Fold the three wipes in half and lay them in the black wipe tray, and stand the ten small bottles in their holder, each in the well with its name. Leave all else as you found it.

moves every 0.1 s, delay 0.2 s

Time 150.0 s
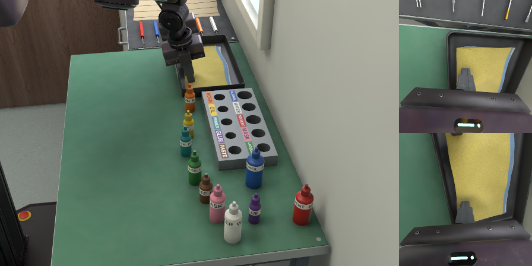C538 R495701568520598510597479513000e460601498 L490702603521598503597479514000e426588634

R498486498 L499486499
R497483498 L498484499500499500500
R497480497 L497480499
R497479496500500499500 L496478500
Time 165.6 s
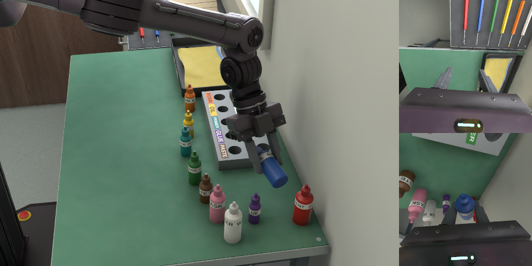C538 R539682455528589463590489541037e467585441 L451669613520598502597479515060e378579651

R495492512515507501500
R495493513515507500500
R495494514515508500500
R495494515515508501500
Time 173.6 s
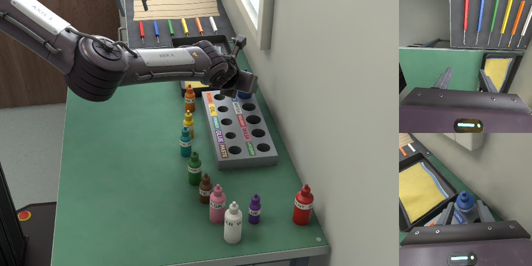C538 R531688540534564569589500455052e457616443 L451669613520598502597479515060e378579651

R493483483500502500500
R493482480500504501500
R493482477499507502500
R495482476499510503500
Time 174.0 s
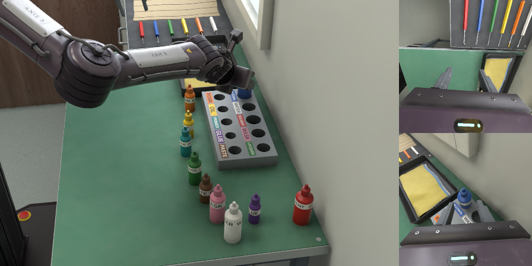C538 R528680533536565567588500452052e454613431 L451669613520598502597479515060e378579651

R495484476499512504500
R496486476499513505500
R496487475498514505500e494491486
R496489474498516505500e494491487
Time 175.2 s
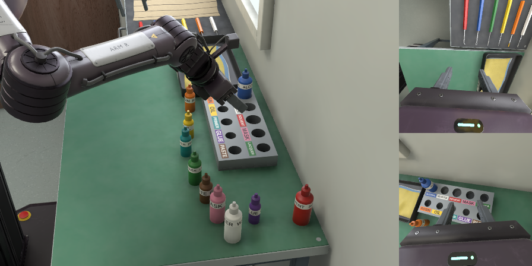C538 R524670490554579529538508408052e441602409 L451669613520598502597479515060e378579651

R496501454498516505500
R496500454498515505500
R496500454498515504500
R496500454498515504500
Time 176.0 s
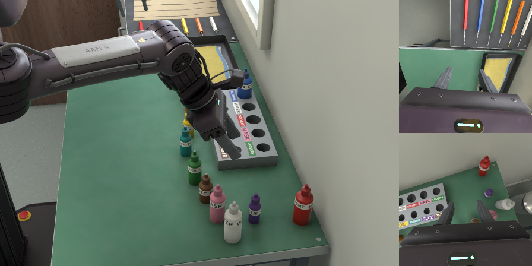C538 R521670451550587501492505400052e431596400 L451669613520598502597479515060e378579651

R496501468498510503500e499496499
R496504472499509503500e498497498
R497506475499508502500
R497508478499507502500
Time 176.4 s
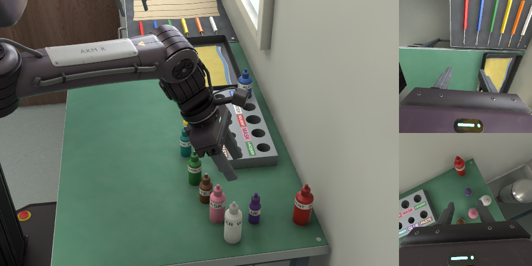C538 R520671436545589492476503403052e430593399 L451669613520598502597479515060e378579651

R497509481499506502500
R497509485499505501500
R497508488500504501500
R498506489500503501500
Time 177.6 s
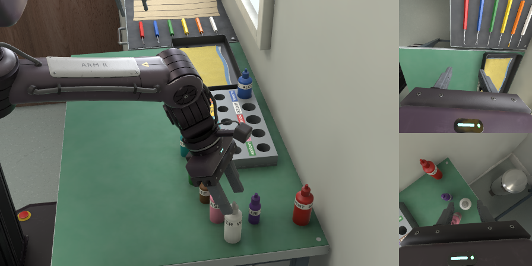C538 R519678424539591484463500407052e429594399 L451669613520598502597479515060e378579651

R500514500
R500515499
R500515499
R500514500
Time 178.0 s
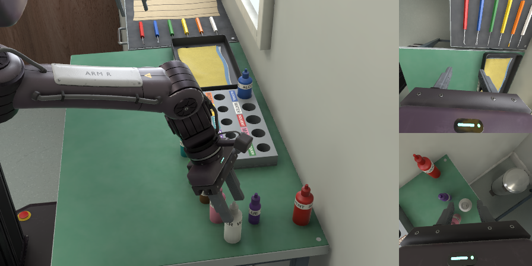C538 R520684424539591484463500407052e430596399 L451669613520598502597479515060e378579651

R500513500
R500511499
R500509500
R499506500
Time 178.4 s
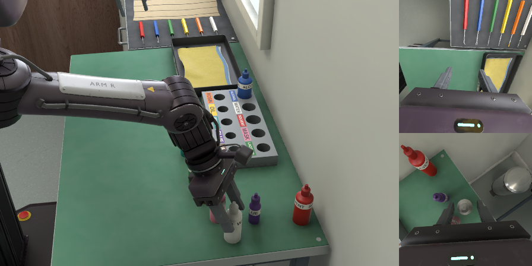C538 R520691423539591484463500407052e431599401 L451669613520598502597479515060e378579651

R499504500
R499502500
hold
hold
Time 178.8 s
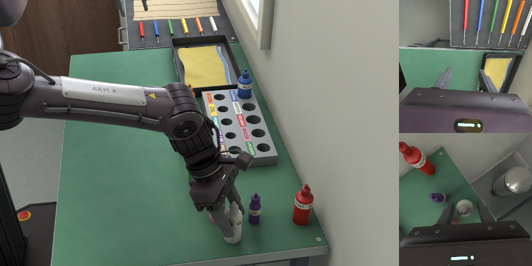C538 R520693423539591484463500407052e431600401 L451669613520598502597479515060e378579651

R499499500500500500496
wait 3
R499499500500500500496
hold
R499499500500500500496
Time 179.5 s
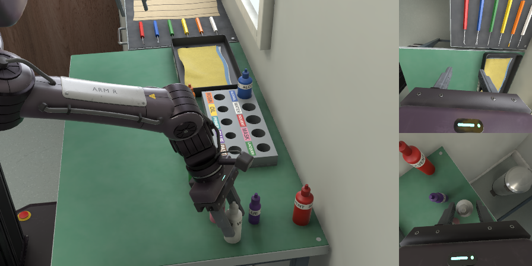C538 R520693423539591484463500407048e431600402 L451669613520598502597479515060e378579651

hold
R499499500500500500496
hold
R499499500500500499496
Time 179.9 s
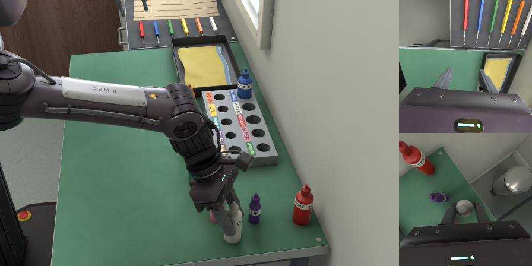C538 R521693423539591484463500407036e431600402 L451669613520598502597479515060e378579651

hold
R499500500500500500496
hold
hold
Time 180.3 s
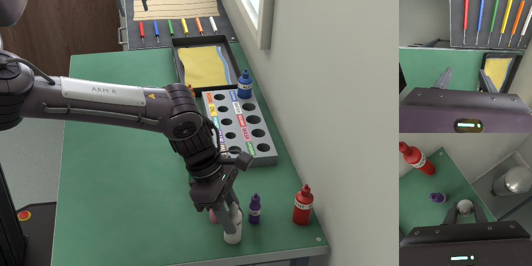C538 R521693423540590484463500407033e431600401 L451669613520598502597479515060e378579651

hold
R499495500
R499490500
R499485500
R499484500
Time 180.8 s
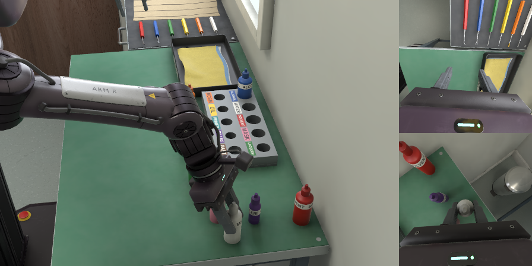C538 R520693423539591484463500407033e431600401 L451669613520598502597479515060e378579651

R499481500
R500479501
R500477500
R499476500
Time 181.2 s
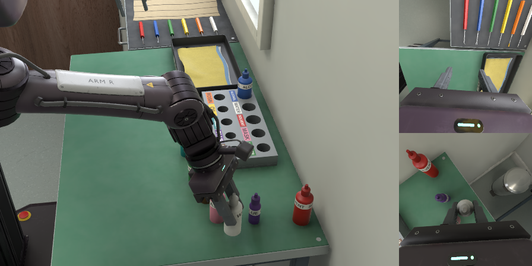C538 R520685423539591484463500407033e430597400 L451669613520598502597479515060e378579651

R501474502500498500500
R503473506500496500500
R507473511500494500500
R511476516500491500500e511497505
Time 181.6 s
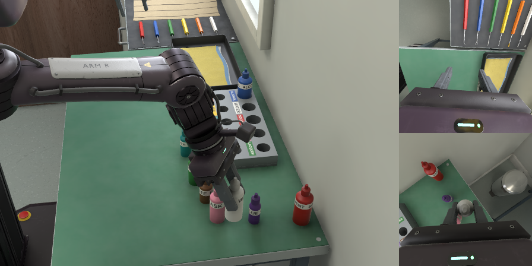C538 R521676424540590485464500407033e429594399 L451669613520598502597479515060e378579651

R512484524500488500500e514499507
R510493530500485500500
R508499535500483500500
R507500538500483500500
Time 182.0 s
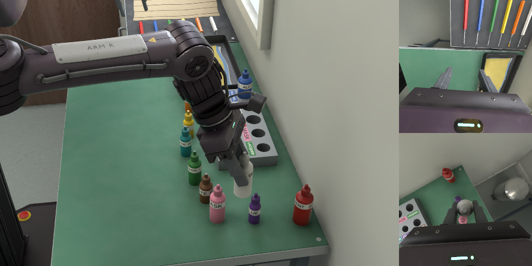C538 R526666433541591492480500402033e434593401 L451669613520598503597479515060e378579651

R505500541500483499500
R504501541500483499500
R503501541500483500500
R503501541500484500500
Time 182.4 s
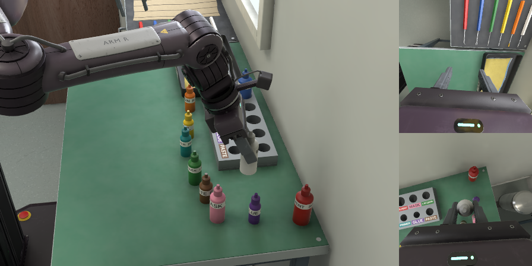C538 R529666447543590501503500400033e438595404 L451669613520598502597479515060e378579651

R502501541500485500500
R502501541501485500500e517504517
R503501541501485500500e518502518
R503502540500485499500
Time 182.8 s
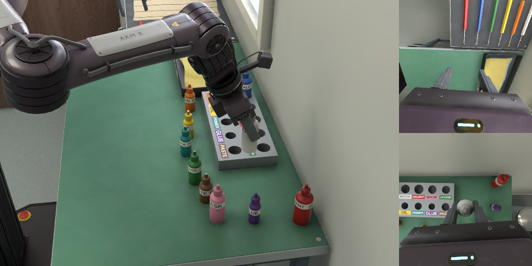C538 R530667468540591513530500405033e446599412 L451669613520598502597479515060e378579651

R503502541500484499500
R503503540500484500500
R503503540500485500500
R502503539500486500500
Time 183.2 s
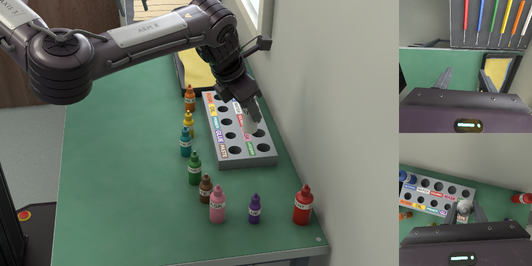C538 R532669484537590521549500413033e452600418 L451669613520598502597479515060e378579651

R501504537500486500500
R501505534501487499500
R502505531501489499500
R501505529500491500500
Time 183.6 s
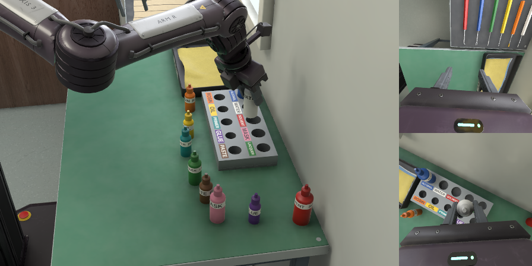C538 R533671502531591528568500426033e458602429 L451669613520598502597479515060e378579651

R501505527500493500500
R500506524500495500500
R500507521500496500500e507499521
R501507519
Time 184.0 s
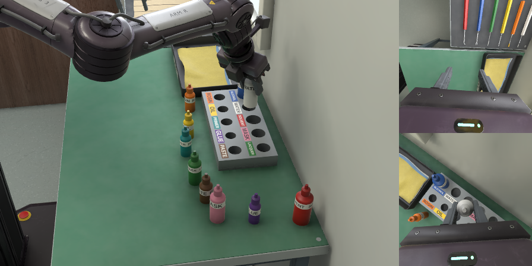C538 R534674515527590533578500437033e463603440 L451669613520598502597479515060e378579651

R501508515500499499500
R499510512
R499511508
R499510506
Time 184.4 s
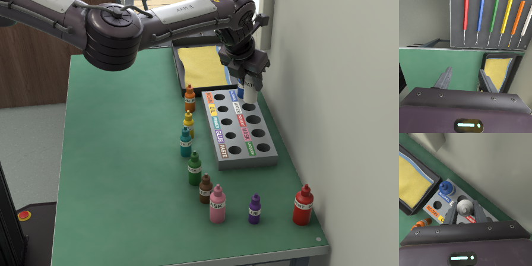C538 R534677524526591534580500440033e465604448 L451669613521598502597479515060e378579651

R499508504
R499506503
R499505502
R499503502
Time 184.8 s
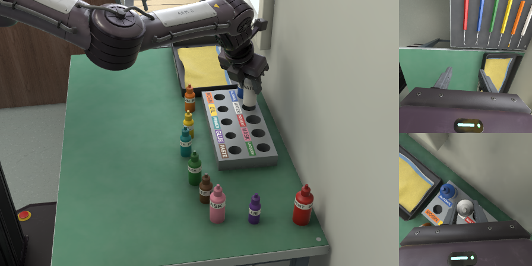C538 R535682528526590534580499440033e465606451 L451669613520598502597479515060e378579651

R499501500
hold
hold
hold
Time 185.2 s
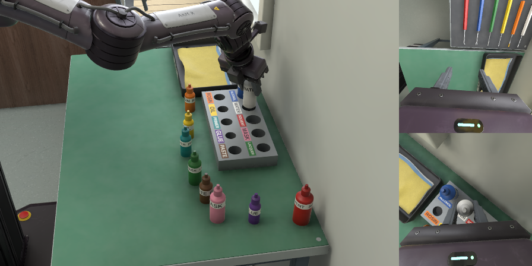C538 R535684529526590534580499440033e465606453 L451669613520598502597479515060e378579651

hold
hold
R499499498
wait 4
R498500500
R498501500
R498501499
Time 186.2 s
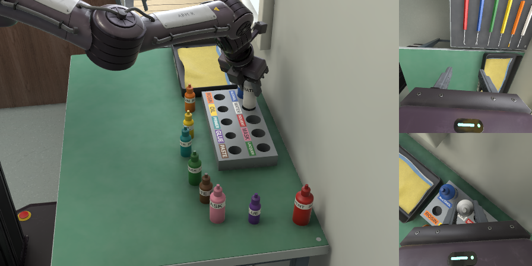C538 R535684528526590534580499440033e465606452 L451669613520598502597479515060e378579651

R498502499
R499503499
R499503499
R498503499
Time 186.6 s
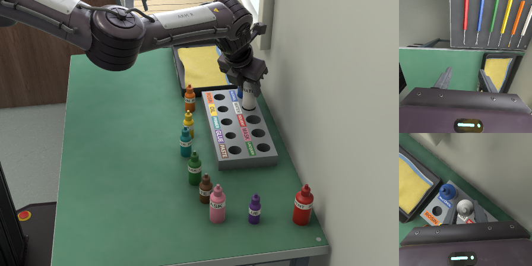C538 R534685529526590534580499440033e465607453 L451669613520598502597479515060e378579651

R498504499
R499504499
R499504499
R499504499
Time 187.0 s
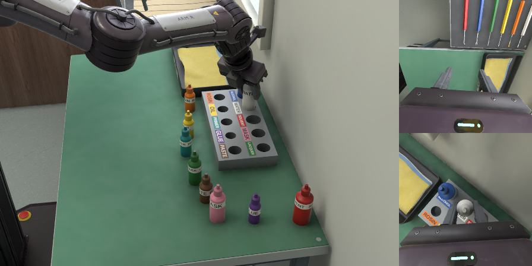C538 R534687529526590534580499440033e464608453 L451669613520598502597479515060e378579651

R498504499
R498504499
R499504498
R499504499
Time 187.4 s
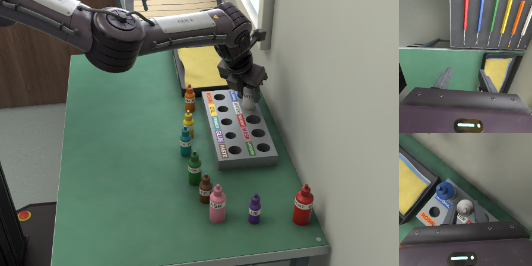C538 R534690529526590534580499440033e464609454 L451669613520598502597479515060e378579651

R499503499
R499503499
R499499499
hold
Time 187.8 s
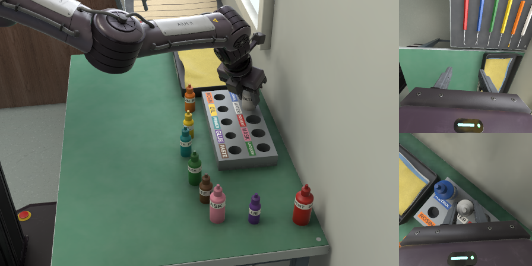C538 R534691529526590534580500440033e464609455 L451669613521598502597479515060e378579651

hold
hold
hold
hold
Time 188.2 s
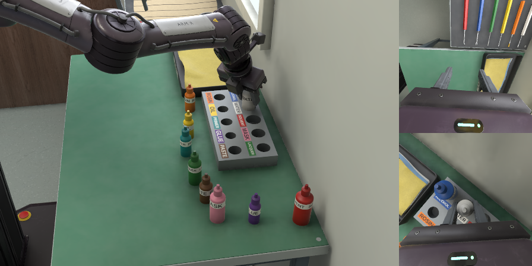C538 R534691529526590534580499440033e464609455 L451669613520598502597479515060e378579651

R499499498500500500510
R499499498500500500509
hold
hold
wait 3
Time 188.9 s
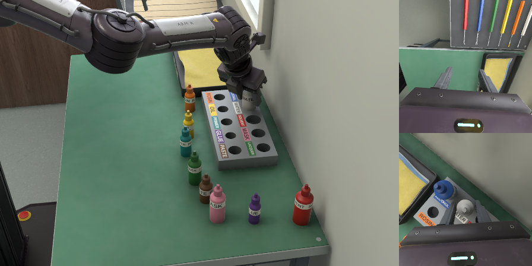C538 R534691529526591534580499440042e464609455 L451669613520598502597479515060e378579651

hold
R499495498
R498492497
R497489496
R495487496
R496485495
R496484495
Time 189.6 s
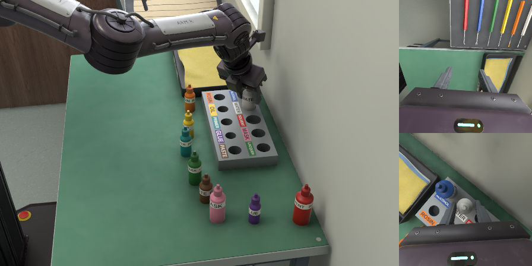C538 R534688528526591534580499440042e464608452 L451669613520598502597479515060e378579651

R495484495
R495485495
R497490496
R499496498
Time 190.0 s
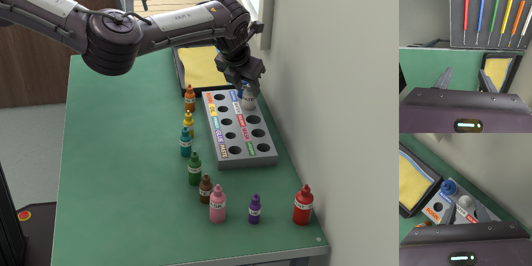C538 R532682526526590534580499440042e464607448 L451669613520598502597479515060e378579651

hold
hold
hold
R499496489501503500512
R500493479501507500500
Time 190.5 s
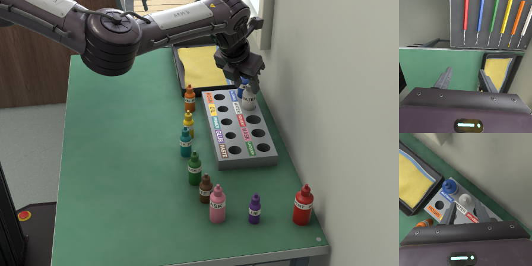C538 R532680525526591534580499440042e464606447 L451669613520598502597479515060e378579651

R501492473500509500500
R502492472500510499500
R503492469501511499500
R503493466501511500500
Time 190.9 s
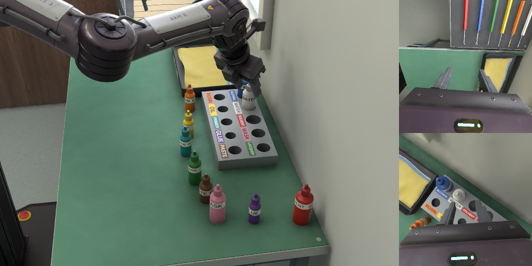C538 R532677518529590532575500434052e462606441 L451669613520598502597479515060e378579651

R504494463500512500500e493495481
R505497460500513499500e492495481
R508497458500513499500
R509497456500512499500
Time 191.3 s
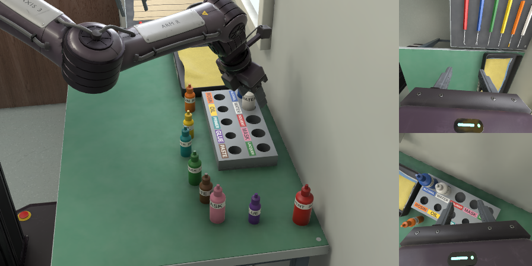C538 R535675504535590527562500421054e458605432 L451669613520598502597479515060e378579651

R510498455501512500500
R511498455501512500500
R512498456500512499500
R513498457500512499500
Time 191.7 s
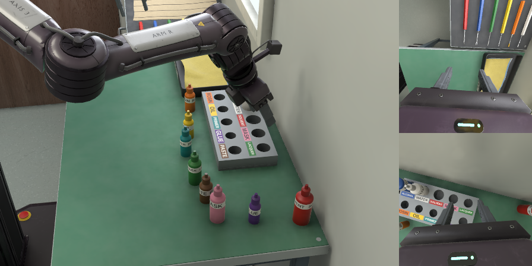C538 R539674485540589520546500411054e454603423 L451669613521598502597479515060e378579651

R512499459500511499500
R512499461500510499500
R511499464500510499500e500496498
R509499467500509500500e501495499
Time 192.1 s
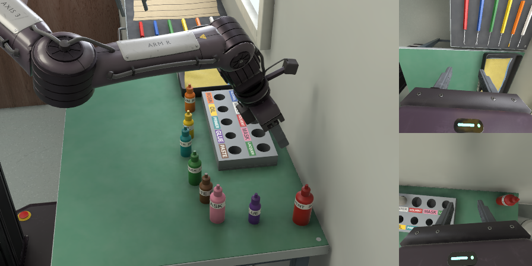C538 R545673466544589513529500404054e451602419 L451669613520598502597479515060e378579651

R508499469500508500500e501497500
R508500471500508499500e501500501
R507502475500507499500e502500502
R505504478500506500500
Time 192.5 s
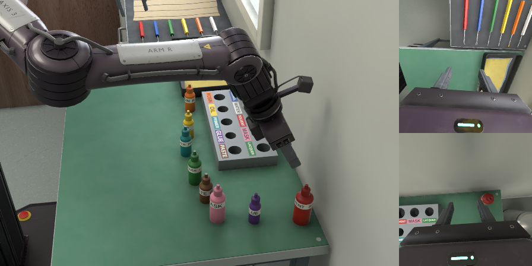C538 R551673450546589506514500401054e450601417 L451669613520598502597479515060e378579651

R505505482500505500500
R504505484500504499500
R503504487500504499500
R502503488
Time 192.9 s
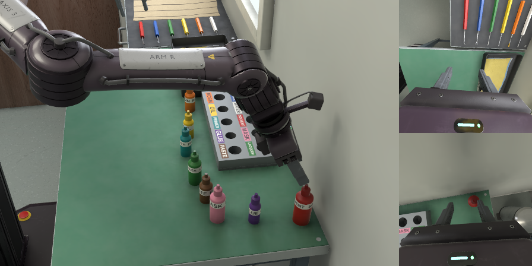C538 R554676441546589503506500400054e450601418 L451669613520598502597479515060e378579651

R501503491500502500500
R500502494500502500500
hold
R499499500
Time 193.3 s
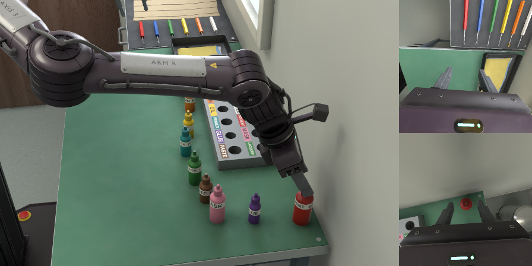C538 R555678436547588501501500400054e451601418 L451669613520598502597479515060e378579651

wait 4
R499499501
hold
hold
hold
